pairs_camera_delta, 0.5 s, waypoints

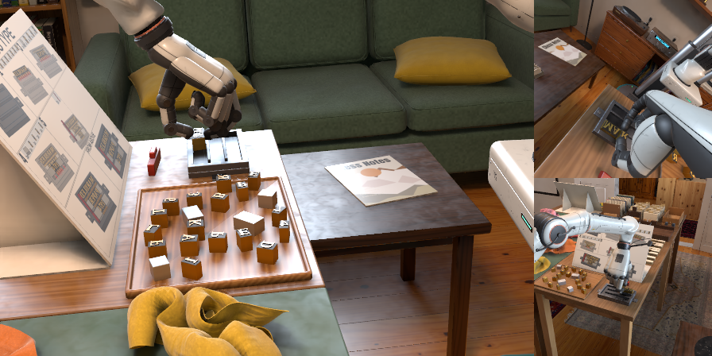R -119 -65 1267, -9 91 40, 99 4 14, 6, tips 25 47 155, 26 85 157, 9 64 89, -14 60 80, -31 59 72. Camera 474, -5 -91 -40

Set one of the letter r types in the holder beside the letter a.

position x=+0 y=+2 z=+5 rotation rx=+0.2 ry=-0.7 rz=+1.6 grip=+3 thumb thumb_x=+0 thumb_y=-3 thumb_z=+0 index index_x=-1 index_y=+2 index_z=+0 middle middle_x=+0 middle_y=+1 middle_z=+0 ring ring_x=+0 ring_y=+0 ring_z=+0 little little_x=+1 little_y=+0 little_z=+0
